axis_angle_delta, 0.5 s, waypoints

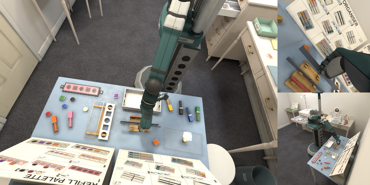R 136 723 877, 18 2 -98, -13 99 0, 0, tips 15 39 124, 20 51 125, 5 52 126. Base. Camera 174 934 1599, 2 -48 -88, -98 -19 9

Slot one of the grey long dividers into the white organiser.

position: 1.3 -13.9 0.1; rotation: 0.83 -0.54 0.15 6.5; thumb: 0.1 1.4 -0.5; index: -0.1 -1.0 -0.4; middle: 0.0 -0.5 -0.2
base: 0.0 0.0 0.0
